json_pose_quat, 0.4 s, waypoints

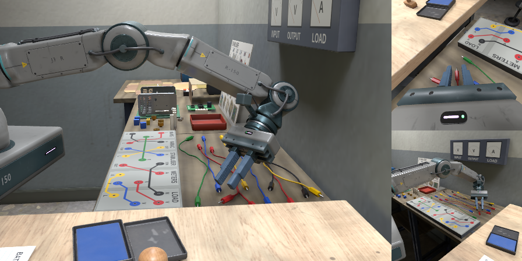R 653 -59 47, -48 -62 -62, -79 61 0, 23. Base. Camera 695 -800 354, -13 96 -26, 99 14 -1
{"arm": {"position": [0.653, -0.059, 0.047], "rotation": [0.389, 0.396, -0.809, 0.193], "gripper": 0.023}, "base": [0.000, 0.000, 0.000]}

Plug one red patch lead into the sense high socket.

{"arm": {"position": [0.661, -0.056, 0.033], "rotation": [0.382, 0.399, -0.812, 0.192]}}
